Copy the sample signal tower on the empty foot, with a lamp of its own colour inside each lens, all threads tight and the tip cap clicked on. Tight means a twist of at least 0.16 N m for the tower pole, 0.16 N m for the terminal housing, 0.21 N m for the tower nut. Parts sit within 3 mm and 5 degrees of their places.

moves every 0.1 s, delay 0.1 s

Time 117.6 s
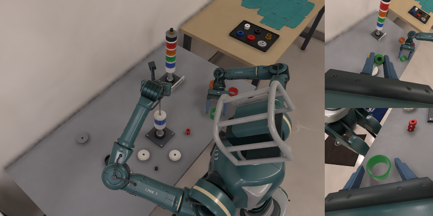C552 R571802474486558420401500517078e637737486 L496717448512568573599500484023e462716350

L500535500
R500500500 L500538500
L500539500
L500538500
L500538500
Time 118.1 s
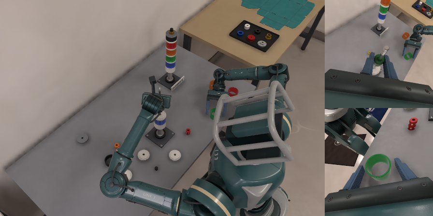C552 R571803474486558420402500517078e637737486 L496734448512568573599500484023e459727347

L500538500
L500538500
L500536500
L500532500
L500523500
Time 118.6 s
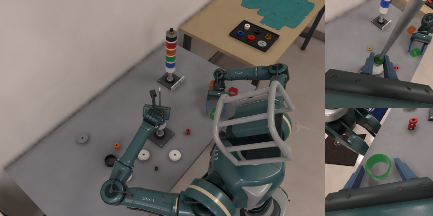C552 R571803474486558420402500517078e637737486 L496756448512568573599500484023e458738343

L500513499
L500506500
L500502500
hold
hold
R500500500500500500472 L500500500500500500512
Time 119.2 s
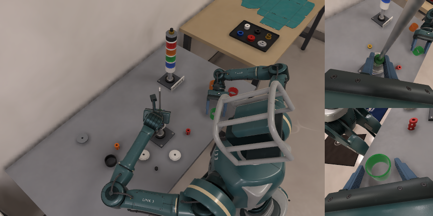C552 R571803474486558420402500517078e637737486 L496761448512568573599500484023e459742342

hold
hold
hold
hold
hold
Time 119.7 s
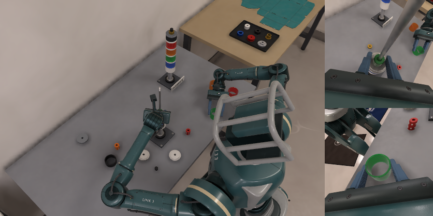C552 R571803474486558420402500517056e637737486 L496761448512568573599500484035e459742342

R498493499 L498500493
R497481498500500500492 L496498480e496497479
R490468495 L497500471500502500500e496497472
R481459491500501500500 L499505470500504500500
R473456487 L504516473501508499515
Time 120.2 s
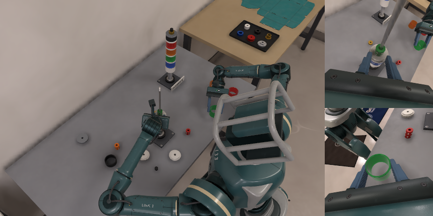C552 R569796473486558420402500517055e638736486 L495760441512568573599500483035e457741335

R470456485499501500500 L511527476502514499500
R468457484499502500500 L516536477503518499518
R467457484e483488506 L518538478503520499500
R467457484e481486506 L518539479503520498508
R467458484500502501500e479487506 L518539480503520498500
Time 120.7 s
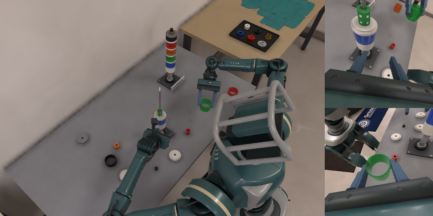C552 R551771465484558420402500520055e633731488 L502777427534564569589500455062e459749320

R467458484e478486505 L518540479503520498508
R467457484499502500500 L518538478503520498500
R467457485 L516535480502518498507
R468456485500502500500 L513529484502515499500
R469455485500502501500 L509519489501510499500
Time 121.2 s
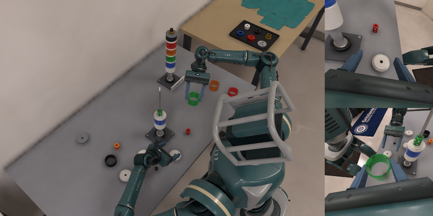C552 R534748457482558420403500523055e620724491 L512797416559559555569499428080e463760312

R470455486500502501500 L505509495
R471455487500502500500e471477496 L501502499500501500500
R472454487500503500500e472475494
R472453487499503500500e472475492
R472452488499503501500
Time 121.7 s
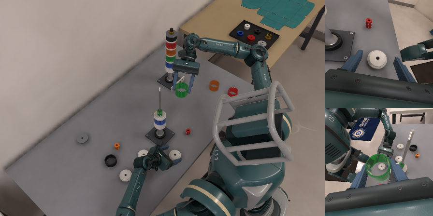C552 R518724449478558421404500527055e604712490 L514800414563558552564499423080e464762312

R471455489500503501500
R470460490500503500500
R471472492500503500500
R474488496500503501500
R478505499500503501500
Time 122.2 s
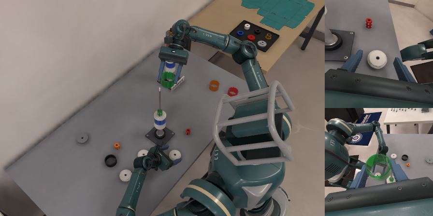C552 R503704444474558423405500531055e588701483 L513800414563558552564499423080e464762312

R481519500500503500500
R487531501e497510503
R494540501e504514507
R499544501e507518509
R501545500e507521510
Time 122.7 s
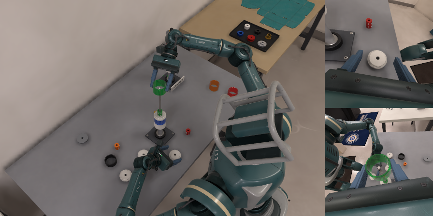C552 R496716444472558423406500534055e584705483 L513800414563558552564499423080e464762312

R500546500e506520508
R500546500e505519507
R500546500e504519506
R500546500e503519505
R500542500e501518504
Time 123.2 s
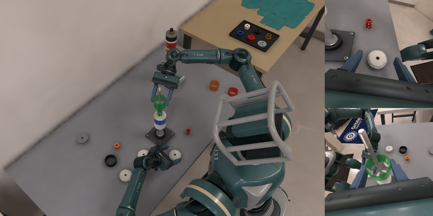C552 R496740444472558423406500534055e586715487 L513800414563558552564499423080e464762312

R500535501e501516503
R501524500e501510502
R501511500
R500502500
hold
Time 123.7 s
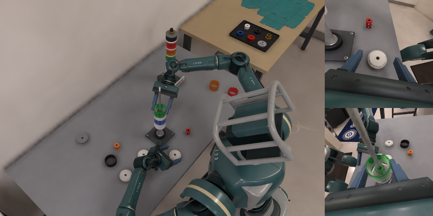C552 R496756444472558424406500534055e587722489 L513800414563558552564499423080e464762312

hold
R500504500 L504509504
R500508501 L507517507
R500509501 L507517506
R500506501 L505512504
R500503500 L503507502
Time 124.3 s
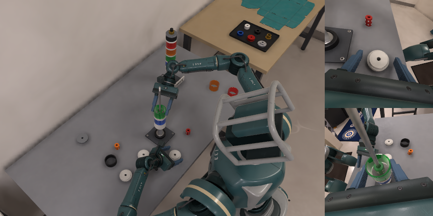C552 R496758444472558423406500534055e587723489 L515805416563558552564499423080e465765314

hold
hold
hold
R500500500500500500512 L500499500500500500472
hold
L500500500
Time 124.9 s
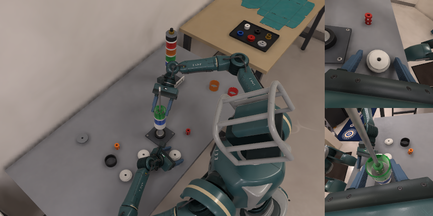C552 R496759444472558424406500534056e587724489 L516807416563558552564499423077e465766315

hold
hold
hold
R502499506 L500493500
R507498518 L499480501500500500493
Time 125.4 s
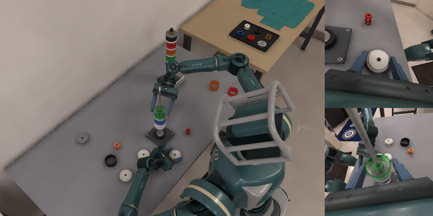C552 R496759445472558424406500534067e587724489 L516807416563558552564499423057e465766315

R512499528500501500500 L497465503
R517502532500502500500 L494454504
R523507534500504500500 L491447506e489476506
R530511536500507500500e535505506 L490446507500499500500
R535515536500509500500e541504505 L491446507500499500504
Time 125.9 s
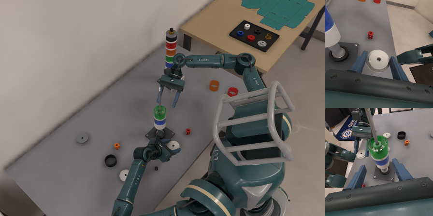C552 R505760460468558425408500539067e595726491 L513785419562558552565499424057e462758317

R536516535500509500500e543504502 L491446507
R536518534500509500500 L490447508
R536517534500509500500 L490447508
R537516534500510499500 L490446508
R537517534500510499500 L490446507
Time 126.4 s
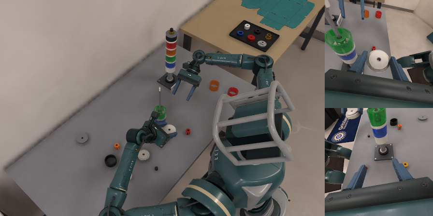C552 R524769479456558431416499554067e617729492 L508756423562558553565499424057e458746322

R536517534500509500511 L490447507500499500500
R536517535500509500500 L489446508
R536517534500509500500 L490446509
R536517535500510500500 L490447511
R536517535500510500500 L490450515
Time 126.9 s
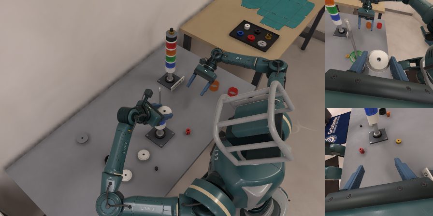C552 R543778497445558440426500568078e634733488 L502728427561558553566499425057e457733332

R537517535500510500500 L490454520e506471526
R537517535500509500500 L492464527
R536516534500509499500 L495478532500501500500
R536517534500510499500 L496492534
R536517535500510500500e503500500 L498502531
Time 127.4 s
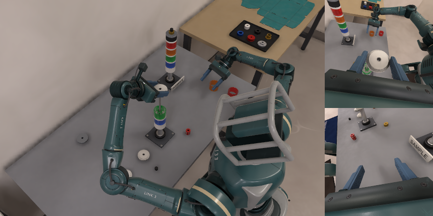C552 R563787515435558451440500580078e642735484 L498710440562558552565498424057e460720347

R533515532500509500500 L500504521501500500500
R526511525500507500500 L500503510
R517508515
R507504507
hold
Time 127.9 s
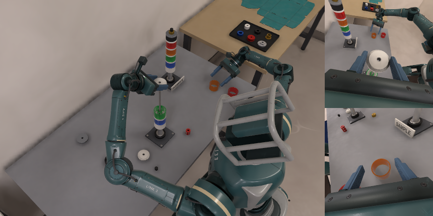C552 R576793527429557459450500586078e642736484 L498711448563558552565499424057e463719355

hold
R500500499500501500500
hold
hold
hold
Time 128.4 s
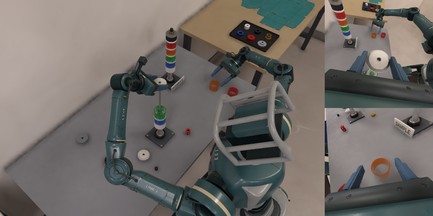C552 R577793528429557459450500587078e642736484 L498711447562558552565499424057e463719355

L500504500
L500509500
L500510500
L500510500
L500516500
L500524500
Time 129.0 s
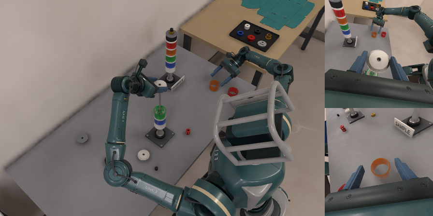C552 R577793528429557459450500587078e642736484 L498715447562558552565499424057e462721354

L500531499
L500536500
L500538500
L500539500
L500539500
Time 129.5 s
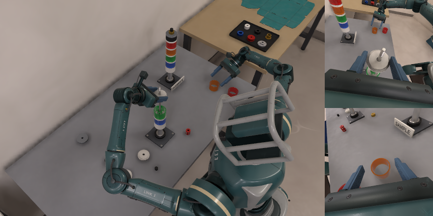C552 R577793528429557459450500587078e642736484 L498729447562558552565499424057e460731351

L500538500
L500536500
L500532500
L500523499
L500513500
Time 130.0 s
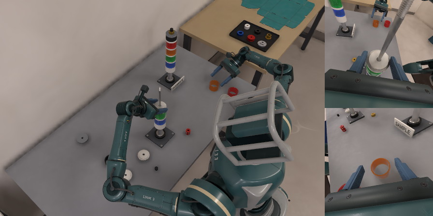C552 R577793528429557459450500587078e642736484 L498751447562558552565499424057e460742347

L500505500
L500502500
hold
hold
L500500500500500500512
hold
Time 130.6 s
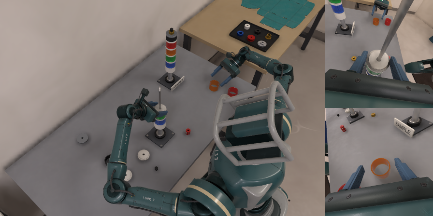C552 R577793528429557459450500587078e642736484 L498754447562558552565499424057e460744346

hold
hold
L494499496
L485498488e497498488
L478500483e496499482
